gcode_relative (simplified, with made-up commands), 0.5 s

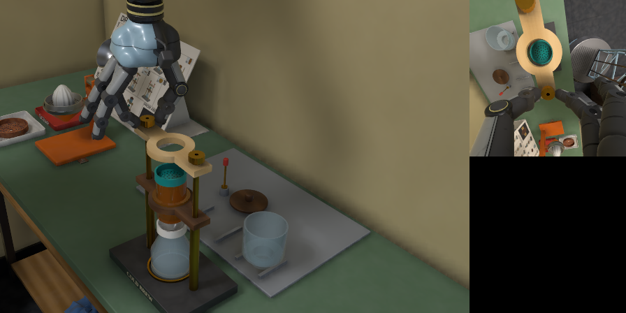R 521 68 334, -1 0 -100, -98 -20 1, 24, tips 0 -25 175, 30 96 176, 0 23 178, -30 104 173. Base. Camera 448 -808 771, 23 83 -51, 97 -23 6

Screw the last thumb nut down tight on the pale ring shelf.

G91 G1 X0.0 Y-0.6 Z0.2 A0.3 B-0.2 C52.4 S40.0
M100 (thumb) 0.0 -8.1 0.4
M100 (index) 0.0 20.2 -12.1
M100 (middle) 0.0 6.6 0.1
M100 (ring) 0.0 15.1 -11.7
